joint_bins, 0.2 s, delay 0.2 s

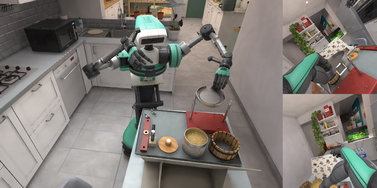R joints 96 50 -45 122 -131 77 -72, 513 -93 433, 59 68 -44, 81 -49 32, 96, tips 15 -12 123, 21 106 124, 4 106 125, -13 107 122, -28 104 102. L joints 8 131 -10 104 19 33 99, 528 318 247, 38 -30 -87, -69 53 -49, 0, tips 14 -40 123, 20 -54 125, 4 -55 125, -12 -67 121, -28 -74 109. Torso joints 253. Base. Camera 1311 -237 826, -80 11 -59, 14 99 0

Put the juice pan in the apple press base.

128 128 128 128 128 128 128 255 128 128 128 128 128 128 128 128 128 128 128 128 128 128 128 118 107 127 132 124 115 110 0 128 128 128 128 128 128 128 128 128 128 128 128 128 128 128 128 128 128 128
